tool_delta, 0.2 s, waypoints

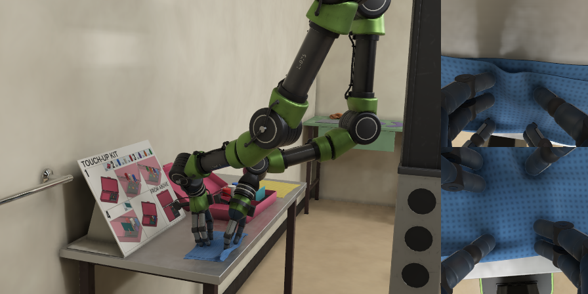R 40 549 1519, -22 97 12, 33 -5 94, 38, tips 0 -28 145, 12 27 147, -12 27 146. L -28 549 1541, 21 97 -12, 29 5 95, 38, tips 0 28 145, 12 -27 147, -12 -27 146. Base. Camera 1418, 0 17 99, 100 -2 0

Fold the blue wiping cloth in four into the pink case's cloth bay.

R498500503500500500501t500500500i500501500m500500500 L500500502500500500501t500501500i500500500m500500500 B500500500
